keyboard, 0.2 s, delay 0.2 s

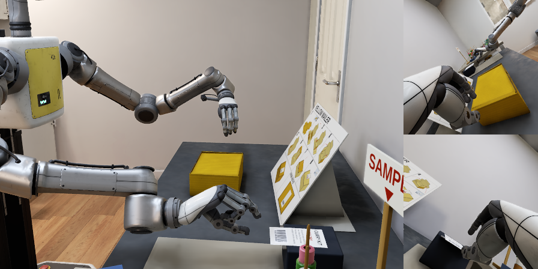R 100 401 781, 86 50 -11, 50 -86 -7, 14, tips 15 29 134, 16 72 135, 7 47 80, -11 43 71. L 91 375 1450, 5 90 -42, -9 43 90, 25, tips 15 -30 134, 25 -71 135, 7 -71 135, -11 -72 131. Base. Camera 1275, 0 26 97, 100 1 0

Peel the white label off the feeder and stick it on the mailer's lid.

R> d19 f13 s2 x3 thumb 0 5 -1 index 0 -3 -1 middle 0 0 -2 ring -1 0 -1 L> x1
